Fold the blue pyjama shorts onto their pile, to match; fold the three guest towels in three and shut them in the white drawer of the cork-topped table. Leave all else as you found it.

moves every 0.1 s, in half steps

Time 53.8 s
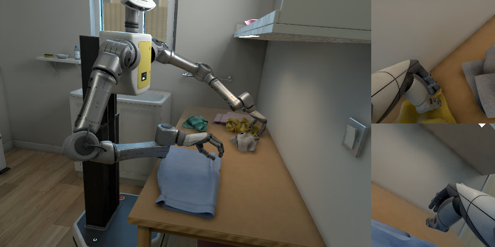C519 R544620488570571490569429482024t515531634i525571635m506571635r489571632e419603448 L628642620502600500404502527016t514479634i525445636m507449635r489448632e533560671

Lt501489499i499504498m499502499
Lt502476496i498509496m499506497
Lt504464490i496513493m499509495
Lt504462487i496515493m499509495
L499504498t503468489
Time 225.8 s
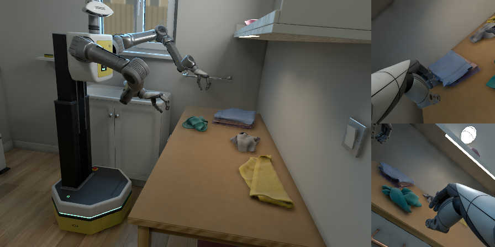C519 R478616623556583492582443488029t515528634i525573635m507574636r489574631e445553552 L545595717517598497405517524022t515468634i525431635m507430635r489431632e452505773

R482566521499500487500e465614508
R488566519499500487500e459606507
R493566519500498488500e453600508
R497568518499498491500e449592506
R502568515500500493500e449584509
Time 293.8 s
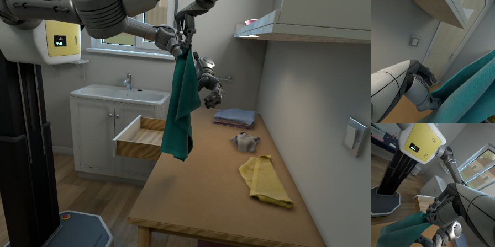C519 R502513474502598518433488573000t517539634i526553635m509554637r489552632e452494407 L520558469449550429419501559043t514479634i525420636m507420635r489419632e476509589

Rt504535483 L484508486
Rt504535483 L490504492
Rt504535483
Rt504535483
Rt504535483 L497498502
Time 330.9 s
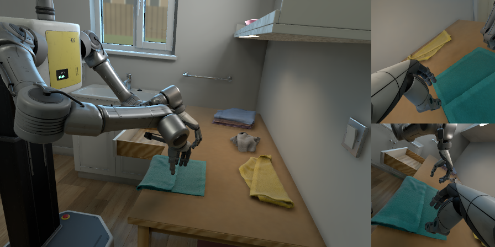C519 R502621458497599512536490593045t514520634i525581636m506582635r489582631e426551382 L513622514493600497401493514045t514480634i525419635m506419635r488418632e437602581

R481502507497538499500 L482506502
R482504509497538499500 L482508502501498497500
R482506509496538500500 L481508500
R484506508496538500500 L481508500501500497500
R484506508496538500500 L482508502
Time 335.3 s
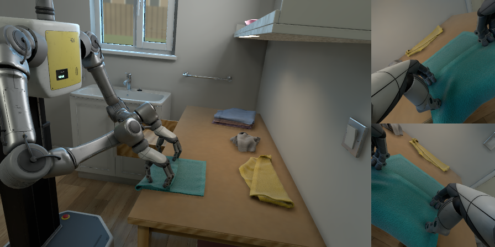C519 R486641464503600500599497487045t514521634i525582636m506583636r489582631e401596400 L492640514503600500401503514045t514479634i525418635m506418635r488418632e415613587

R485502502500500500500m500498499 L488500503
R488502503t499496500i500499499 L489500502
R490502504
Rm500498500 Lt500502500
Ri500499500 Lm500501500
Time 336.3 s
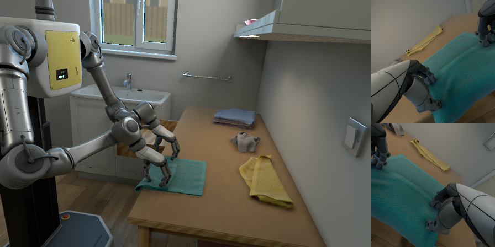C519 R484640464503600500599497487037t515526633i525579635m506581635r488579631e400596400 L490639514502600499401502514052t513484634i525416635m506416636r488415632e414613587

R507462500t498491500i500506500m500504500r500508500 L509464499i500497500m500497500
R514460500t498490500i500506500m500504500 L516462499502500499500t500499500
R528464496r500504500 L529466498
R541472493 L544472498
R556478491e545476505 L558478499
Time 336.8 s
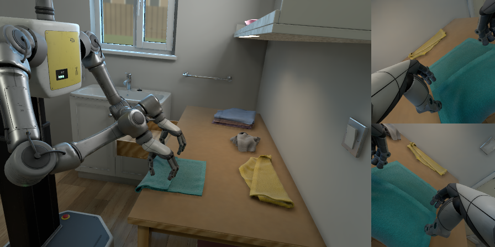C519 R491632463503600500599497487053t513516634i525585635m506586635r489586631e405593400 L498631514502600500401502514054t513484634i525414635m507414636r488413631e421611585

R562484490 L566484499
R566488489500500500500 L568488500e550474490
R565492490 L567492498e549474491
R564496488 L566496499
R563502487 L566500499
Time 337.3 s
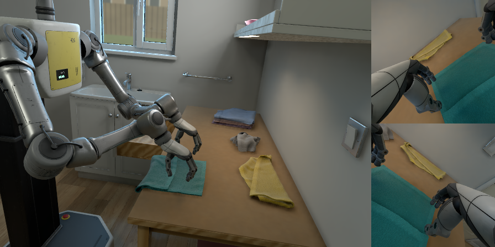C519 R508630460502600500599498487054t513516634i525585635m506586635r489586631e416588402 L516630513502600500401502514054t513484634i525414635m507414636r488413631e433605582

R562508490 L564508497
R560514491 L563514496
R551520491 L553520498
R538524493 L541524498
R523528495 L523530500
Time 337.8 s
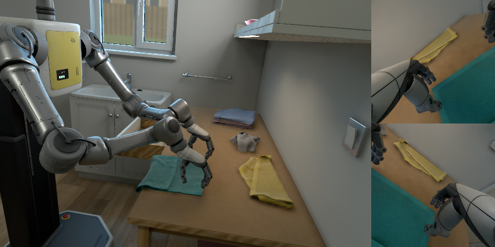C519 R522635457502600500599498487054t513516634i525585635m506586635r489586631e423586407 L530635512502600500401502514054t513484634i525414635m507414636r488413631e440600577

R511530498e507502512 L510530501
R503520501 L500520500
R498506501
hold
L498498501
hold
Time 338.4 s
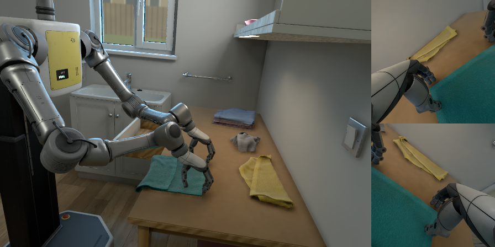C519 R523639457502600500599498487054t513516634i525585635m506586635r489586631e423587408 L530638512503600500401503514054t513484634i525414635m507414636r488413631e440600576

R498504501 L498504501
R498512501500502500500 L498510501
R498516501 L498516501
R498516501 L500516500499500498500
R500516500 L500516500
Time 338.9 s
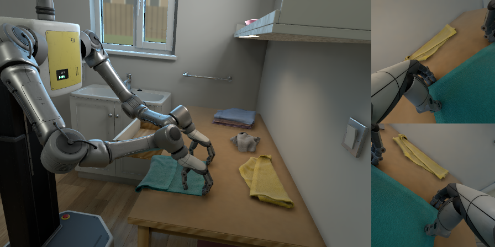C519 R523642457502600500599498486054t513515633i525585635m506586635r489586631e423588410 L531641512503600500401503514054t513484634i525414635m507414636r488413631e439601576

R498518501 L500516500
R498514501t500501501 L498512501
R498512501t500501501 L500508500
R500510500
Rt500501501
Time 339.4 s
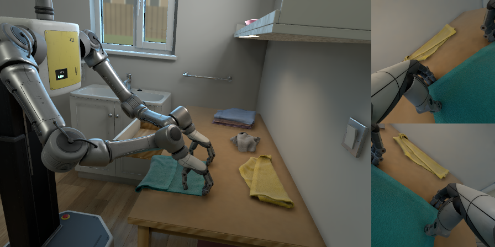C519 R523642457501600500599499486054t513515634i525586635m506586635r489586631e424587410 L531642512503600500401503514055t513485634i525414635m507414636r488413631e440601575

hold
Lt500498500
Rt500502500i500499500m500499500r500498500 Li500501500m500502500r500502500
R497510499t501505500i500496500m500495500r500495500 L498506501t501495500i500505500m500505500r500505500
R497508499i500495500r500495500 Lm500506500
R497506499i500495500m500495500r500495500 L498504501i500505500m500506500r500505500
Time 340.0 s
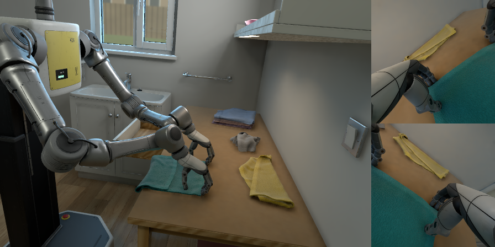C519 R523642457501600500599499486049t513516634i525581635m506581635r489582631e424587410 L531642512503600500401503514049t513484634i525418635m506419636r488418632e439601575

Rt501505500i500496500m500495500r500495500 Li500505500m500506500r500505500
Ri500496500m500495500r500495500 Lt501495500i500505500m500506500r500505500
R500504500i500496500m500495500r500495500 Li500505500m500506500r500505500
Rt501506500i500496500m500495500r500495500 Lt501494500i500505500m500506500r500505500
Ri500496500m500495500r500495500 Li500505500m500506500r500505500
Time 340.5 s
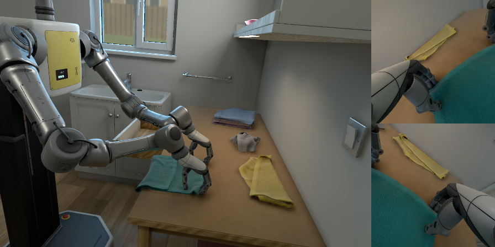C519 R523642457502600500599498486042t513516634i525575635m506573635r489573631e424588410 L531642512503600500401503514040t513484634i525426635m506429636r488426632e439601575

Rt500502499i500496500m500495500r500495500 Lt501493500i500505500m500506500r500506500
Ri500496500m500495500r500495500 Li500505500m500506500r500506500
Rt500502500i500496500m500495500r500495500 Lt500497500i500505500m500506500r500506500
Ri500496500m500495500r500495500 L501502502i500505500m500506500r500506500
R497506499i500496500m500495500r500495500 Li500506500m500506500r500506500
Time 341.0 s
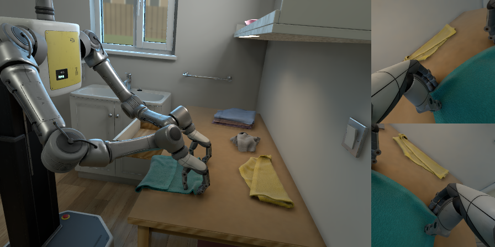C519 R523642457502600500599498486035t513515634i525569635m506565635r489565632e423588410 L531642512503600500401503514032t513484635i525434636m506438636r488436632e439601575

R497506499i500496500m500495500r500494500 L498504501i500506500m500506500r500506500
Ri500496500m500495500r500494500 L498504501i500506499m500507499r500506500
Ri500496500m500495500r500494500 Li500506500m500507499r500506500
Ri500496500m500495500r500494500 Li500505500m500506500r500506500
Ri500495500m500494500r500494500 Li500505500m500504500r500506500
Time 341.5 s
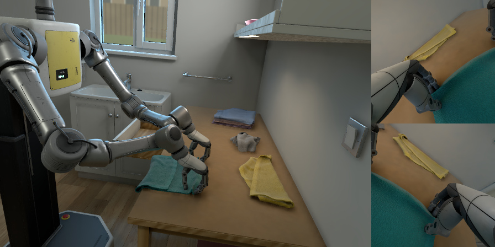C519 R523642457502600500599498486028t513516634i525563635m506558636r489556632e423588410 L531642512503600500401503514022t513484634i525443636m507448636r488446632e439601575

Ri500495500m500494500r500494500 Li500506499
Ri500495500m500494499 Lt501493499
Ri500495500 Lt502479497i498506497m500503498
Ri500495500 Lt504466493i497511495m499507496
Ri500494499 L501504502t505458487i496515492m499509494
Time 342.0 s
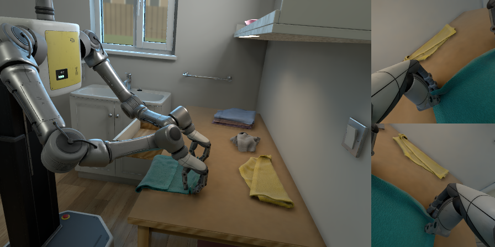C519 R523642457502600500599498486021t513516634i525555636m506551635r489551632e423588410 L530642512503600500401503514003t515471633i524452633m506451634r488449632e439601575

Rt502514499i499496499m500499500 L501504502t504466488i496514494
Rt503527496i497491496m500495498 Lt503467488
Rt505540490i496486493m499492496 Lt503467488i496514493m502507496
Rt505542486i496484492m499492495 Lt504466487i496514492
Rt504534488 Lt504466487
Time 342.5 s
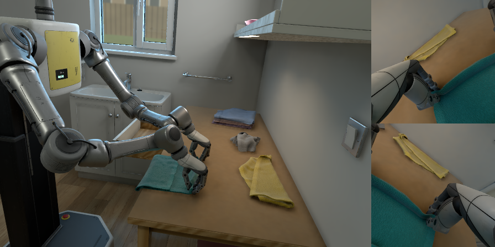C519 R522642457502600500599498486001t515530633i524547633m505547633r489551632e423588410 L530642512503600500401503514002t515470634i524452633m503451634r488449632e439601575

Rt504533488 Lt504466487
Rt504533488i496486493 Lt504466487
Rt504534487 Lt504466487
Rt504534487 Lt504466487
R501506502t504535487 Lt504466487
Rt504535487 Lt504466487
Rt504535487 Lt504466487
Rt504535486 Lt504466487
Rt504535486 Lt504466487
Rt504535486 Lt504466487
Rt504535486 Lt504466487
Rt504535486 Lt504466487
Rt504535486 Lt504466487
Rt504535486 Lt504466487
Rt504535486 Lt504466487
Rt504535486 Lt504466487
Rt504535486 Lt504466487
Rt504535486 Lt504466487
Rt504535486 Lt504466487
Rt504535486 Lt504466487
R501504502t504535486 Lt504466487
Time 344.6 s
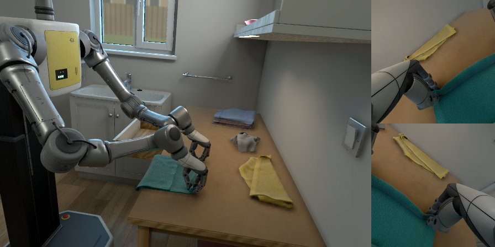C519 R522642457502600500599498486000t515530634i524547633m504547633r489551632e423588410 L530642512503600500401503514002t515469634i524452634m503451634r488449632e439601575

R499498503t504535486 L498498501t504466487
R497490502500500496500t504535486 L497488502499500498500t504466487
R492478503500500493500t504535486 L490476504497500495500t504467487
R486466504498500489500t504535486 L483464503497498492500t504467487
R477458505498500485500t504534486 L474458504498498485500t504467487
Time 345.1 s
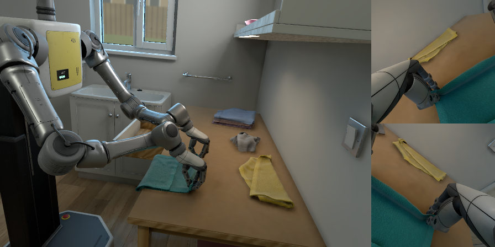C519 R521637458507600499599493486000t515532634i524548633m504548634r489551632e421588408 L529637512507600498401507513001t515468633i524451634m503451634r488449632e437602577

R473458505497500480500t504534486 L472460504497500480500t504467487
R470464505498500478500t504534486 L472464504498500478500t504467488
R470468505497500476500t504534486 L473468505498500478500t504468488
R468472506497500476500t504534486 L468472506498500478500t503468487
R468472506497500476500t504534486e466514488 L465472505497500476500t503468487
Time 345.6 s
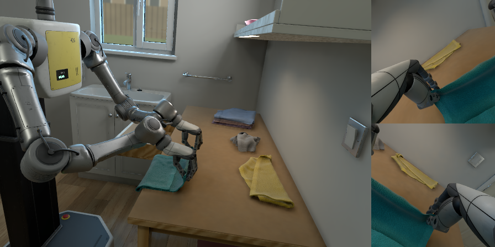C519 R515628459527596497595473487000t516532634i524548634m504548634r489551632e412593404 L522628513526596496404526513001t516468634i524450634m503450635r488449632e429607582

R464474506497500476500t504534486 L464474506497500476500t503468487
R463476504497500476500t504534487 L464476506497500476500t503468487
R461478506497500476500t504533487 L463480504497500476500t503468487e459516521
R462482507497500476500t504533487 L460482504497500476500t503468487
R460490508495500477500t504533487 L459490507497500476500t503468487
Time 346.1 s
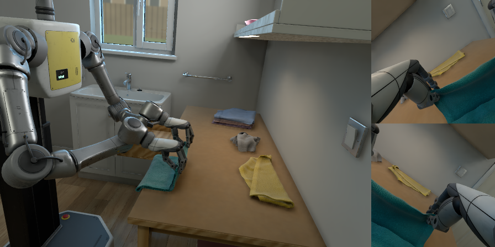C519 R506622460546588494587453488000t516533634i524549634m504548634r489551632e401597402 L514622514546589493412546511001t516467633i524450634m503450635r488449632e417612588

R459496507495500477500t504533487 L460494508497500476500t503469487
R458500508497500476500t504533487e452518499 L459500507497500476500t503469487
R457504506498500478500t504533487 L457504506498500478500t503469487
R455508507498500478500t504533487 L454508505498500478500t503469487
R453510508496500479500t504533487 L455510507496500479500t503469488
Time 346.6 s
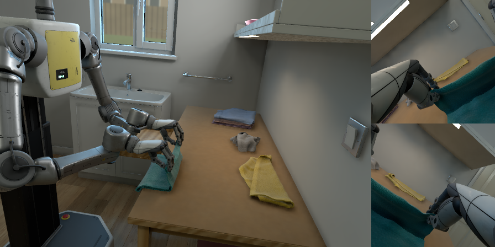C519 R496622461563577491576436489000t516534634i524549634m504549634r489551632e389602402 L504622516563578492423563510001t516467633i524449634m503450635r488449632e402616591

R453512508496500479500t504532486 L455512507496500479500t503469488e451506519
R455512507496500479500t504532486 L455514507496500479500t503469488
R457514506499500479500t504532486e464508499 L455514507498502478500t503469488
R458514508499500479500t504532486 L457516506497502480500t503469488
R459518507497500480500t504532486 L461518506498500482500t503470488
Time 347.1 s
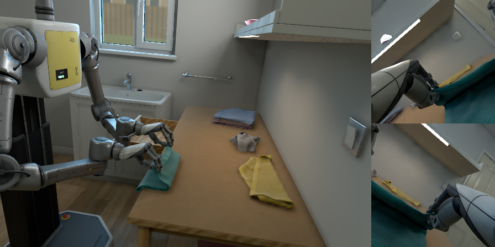C519 R485625463576564490564423491000t516534634i524550634m504549634r489551632e377605402 L493625517575565490436576508001t516466633i524449635m503450635r488449632e390617596

R462520507497500483500t504532486 L463520504497500483500t503470488
R465524505498500485500t504532486 L463524504497500483500t503470488
R465528505498498485500t504532486 L465528505498500485500t503470488
R465532505498498485500t504532486 L468532506498500485500t503470488
R467534504498500485500t504532486 L468532506498502485500t503470488
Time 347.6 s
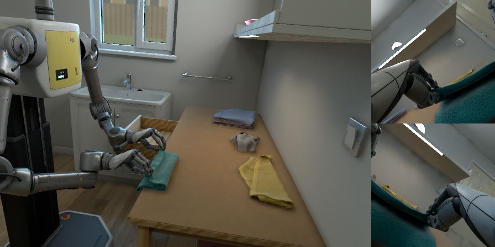C519 R477632464584553489552415493000t516534634i525550634m504549634r489551632e371607403 L485632518584553488447585506001t516466633i524448635m503450635r488449632e386616600

R470532505499500487500t504532486 L470532505499500487500t503470488
R473530505499500491500t504532486 L473532505499500491500t503470488
R479526504499500494500t504532486 L476526503499500494500t503470488
R484520501t504532486 L482520502500500496500t503470488
R491512501t503532486 L491512501t503470488
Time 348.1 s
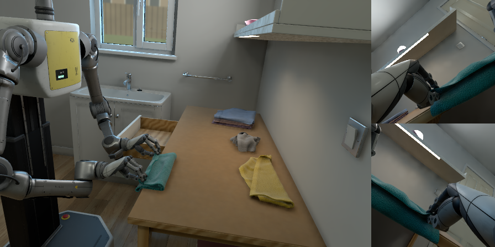C519 R472638465588547488546412494000t516534634i525550634m504549634r489551632e369608405 L479638519588547488454588506000t516466633i525448635m503450635r488449632e386615602

Rt503532486 Lt503470488
Rt503532486 Lt503470488
Rt503532486 L498498501t503470488
R497498499502500499500t503531487 Lt503470488
R496490500t503525491i497490495m502496497r500504500 L497492502t502476491i497512494m503505496r500496500
R494484501t501512497i500506501m502507500r500509500 L495484503500502500500t501489497i500495500m503494499r500489500
R496484500t500501500i500515501m502515500r500513500 Lt500499501i500486502m503485500r500486500
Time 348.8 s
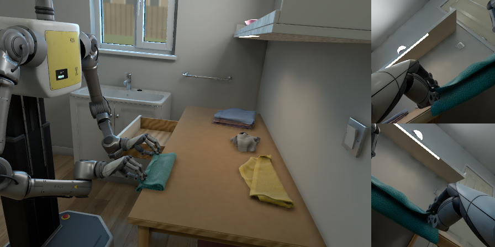C519 R471637465588547488546412493000t516536633i526553635m506553635r489555632e369608405 L479637519587547488453588506002t516464633i526446635m505446635r488444632e385615602

R497492499t499497501i500512500r500509500 L498492501t499503501i499486500m502485500r501492499
Rt499494501i499514499m501513500r500509500 Lt499505502i499488499m501488500r501493500
Rt499496501i500507500m500506501 Li499495499m500496500r500496500
Rt500499501i500503501m500502501 L498498501i500499500
Lt500499500m500502501
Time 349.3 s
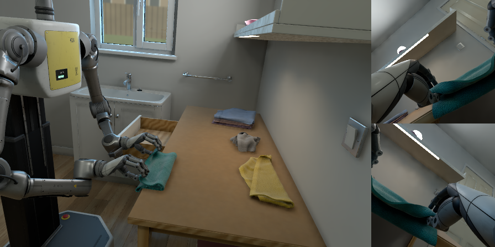C519 R471637465588547488546412493020t516532635i525569635m507569635r489568632e368608405 L479636519587547487453588506020t516468635i524431635m506431635r489432631e385615603

Rt500501500i500498500 Lm500501500
Lm500501500
hold
R496498500
R491498501499502498500 L491498501502500499500
R483498503e499498498 L483498503501500497500
R477498505498500497500e494498499 L474498504500500496500
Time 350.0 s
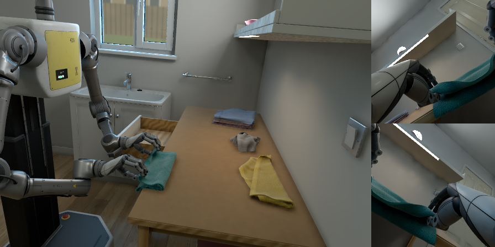C519 R470636465588546487546411493018t516533635i525568635m507568635r489569632e368608405 L477636519588547488454589507018t516467635i525432635m506432635r488432631e384615603

R473498505e489498497 L472498504500498496500
R470498505500500496500 L469500503500498496500
R468500506499500494500 L469502503500500493500
R470506505499500491500 L470506505499500491500
R473510505498500489500 L473510505499500491500
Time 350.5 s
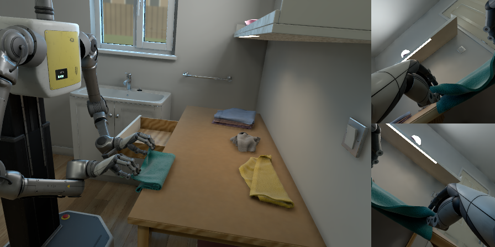C519 R463637466590542487541409494018t516533635i525568635m507568635r489569632e364608405 L470637520590542488459591506018t516467635i525432635m506432635r488432631e381615604

R477510505499500491500 L477510505499500491500
R483508503499500494500 L483508503
R491504501 L491504501500500496500
hold
hold
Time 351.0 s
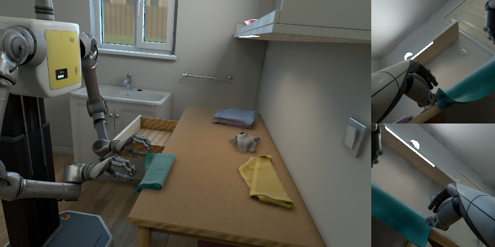C519 R459638466592537487537407495018t516533635i525568635m507568635r489569632e363608406 L467638521592537488464593506018t516467635i525432635m506432635r488432631e380615604

hold
hold
hold
hold
R498500501499500498500t500497500i500503500m500503500r500503500 L497502499t500503500i500497501m500497500r500497500
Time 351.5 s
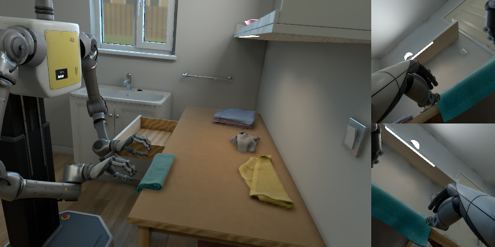C519 R459638466592537487537407495018t516533635i525568635m507568635r489569632e363608406 L467638521592537488463593506018t516467635i525432635m506432635r488432631e380615604

R497504502500500496500t499494500i500507500m500506500r500506500 L497504499499500498500t499507500i500494501m500493500r500493500
R495508503500500496500t499491500i500509500m500509500r500509500 L496508498498500497500t499509500i500491500m500490500r500490500
R495510503500500496500t498490500i500510500m500510500r500510500 L493510497499500494500t498510500i500490500m500490500r500490500
R495510503499500494500t498489499i500510500m500511500r500511500 L492512495499500494500t498511500i500489500m500490500r500490500
R495510503500498493500t498489499i500511500m500511500r500511500 L495512496499500494500t498511499i500489500m500490500r500490500
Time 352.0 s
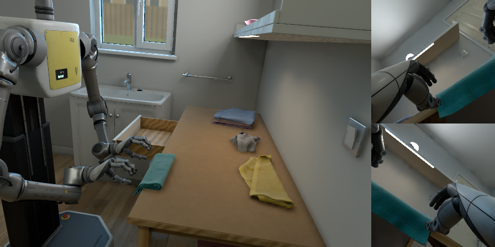C519 R459640467593534487533406496044t514521634i525581635m507581636r489582632e364609408 L466641520593534487467594505044t514479635i525419636m507419635r488418631e381615602

R497512502500498493500t498490500i500510500m500510500r500510500 L497510499499500494500t498510499i500490500m500490500r500490500
R498512501499500494500t499493500 L498512501
R501512502500500496500 L498512501500500496500
R501512502500500496500 L500512500500500496500
R500512500500500496500 L502512499499500494500
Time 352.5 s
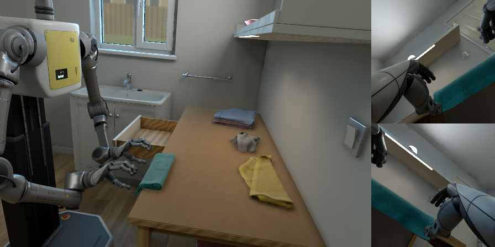C519 R459643467595528487528404496064t512511634i525591635m507591636r489592632e366611410 L466644520595529487471596504064t512489634i525409636m507409635r488408631e383616600

R502512499500500496500 L503512501500500496500
R502510499500500496500 L503510501500500496500
R503506501 L500506500
L500502500
hold
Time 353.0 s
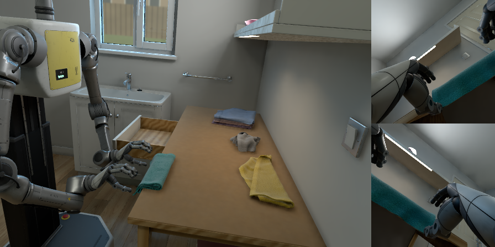C519 R460646467596526487525403496064t512511634i525591635m507591636r489592632e368611412 L467646520596526487474597503064t512489634i525409636m507409635r488408631e385616598

hold
hold
R500504500 L500504500
R503508498 L504506500
R508508497 L509508499
R511508498500502500500 L512508500
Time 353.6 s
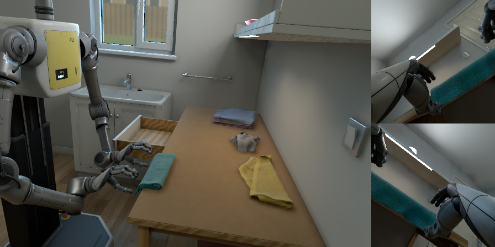C519 R461647467596526487526403496064t512511634i525591635m507591636r489592632e368612413 L468647520596526487474596503064t512489634i525409636m507409635r488408631e386617597

R513504499 L513504499
R515500498 L515500498
R514498496 L514500496
R511498498 L511500498
hold
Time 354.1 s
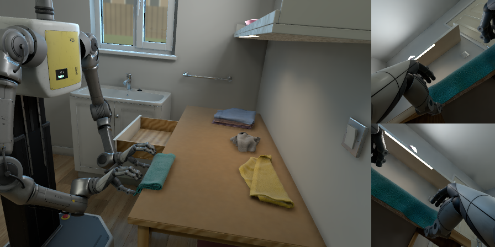C519 R464648466596526486526403496064t512511634i525591635m507591636r489592632e371612414 L472648519596526487474596503064t512489634i525409636m507409635r488408631e389617596

hold
hold
R498496501t501504500i500498500m500498500r500499500 L498494501t501496500i500501500m500502500r500502500
R500492500t501507500i500495500m500495500r500495500 L500490500t501493500i500504500m500505500r500505500
R500488500i500495500m500495500 L500486500501502497500m500505500
R500484500t501504500i500495500m500495500r500495500 L498484501t501496501i500505500m500505500r500505500
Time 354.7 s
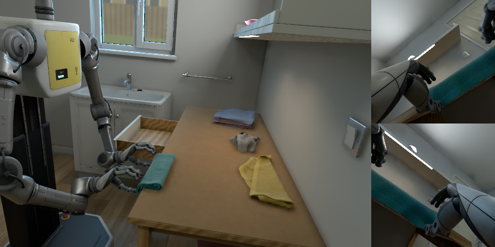C519 R465647466596526486526403496054t513516634i525586635m507587636r489588632e371612413 L472647519596526487474597504055t513483634i525412636m507413635r488413632e389617596

R500482500497498499500t501504500i500495500m500495500r500495500 L498482501t501497501i500505500m500505500r500505500
R498482501i500495500m500495500r500495500 L498482501t501497500i500505500m500505500r500505500
R498482501t501503500i500495500m500495500r500494500 L498482501t501496500i500506500m500505500r500505500
R498482501t501503500i500495500m500495500r500494500 L498482501t501495500i500506500m500505500r500505500
R498482501t501504500i500495500m500495500r500494500 L498482501i500506500m500505500r500505500
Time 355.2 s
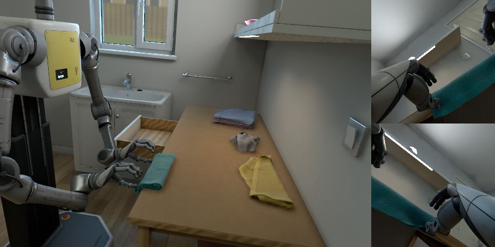C519 R465642466596526487526403497041t514521634i525579635m507579636r489579632e370611411 L472642519596525486475597504041t514478634i525421636m506421635r488420632e388616599

R497482499i500495500m500494500r500494500 L498484501t501495500i500506500m500505500r500506500
R499484498t501504500i500495500m500494500r500494500 L498484501t501495500i500507500m500505500r500505500
R499488498t501504500i500495500m500494500r500494500 L498488501t501495500i500507500m500505500r500506500
Ri500495500m500494500r500494500 Lt501495500i500507500m500505500r500506500
Rt501504500i500495500m500494500r500494500 Lt501495500i500507500m500505500r500506500
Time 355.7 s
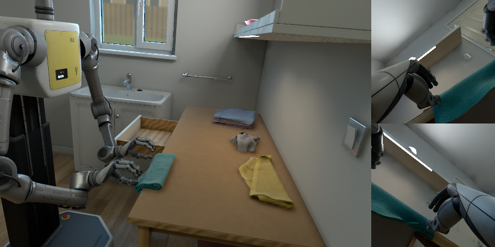C519 R465639466596526487526403497027t515527634i525570636m507569636r489569632e370610409 L472639519596525486475597504024t515471635i525432636m506429635r489430632e388616600

Rt501504500i500495500m500494500r500494500 L499498498t501495500i500507500m500505500r500506500
Rt501504501i500495500m500494500r500494500 Lt501495500i500507500m500505500r500506500
Rt501504501i500494500m500494500r500494499 Lt501495500i500507500m500505500r500506500
Rt501505500i500494500m500494500r500494499 Lt501495500i500507499m500506500r500506500
Rt501507500i500494500m500494500r500494500 Lt501495500m500506500r500506500
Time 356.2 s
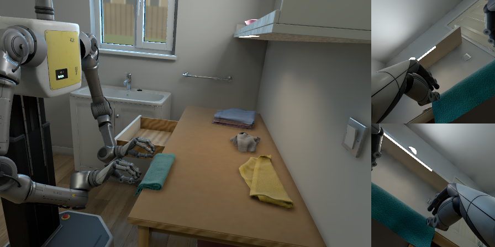C519 R465639466596526487526403497011t516533635i525562636m507560636r489559631e370610409 L472639519596525486475597504006t516463635i525443636m506438636r489439632e388616600

Rt501506500i500494500m500495500 Lt501495500m500506500r500505500
Rt501506500i500495500 Lt501495500m500506500
Rt501506500 Lt501495500
Rt501506500 Lt500496499i499502500m500502499
Rt500503499i499499499m500500499 Lt501486495i498508497m500504498
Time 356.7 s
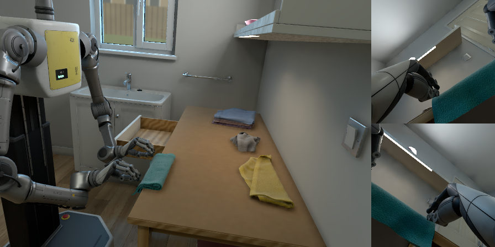C519 R465639466596526487526403497000t517543635i525555636m507555636r489556632e370610409 L472639519596525486475597504000t517456635i525444636m506445636r489444632e388616600

Rt501509497i499495498m500498498 Lt503476490i497514494m500507496
Rt502520492i497489495m499494497 Lt502482493i498510496m500505498
Rt502522490i497487494m499494497 Lt500492497i498505498m499501499
Rt501512496i498492497m500497499 Lt500500499i499501499m499499500
Rt500502499i500496499m501500500
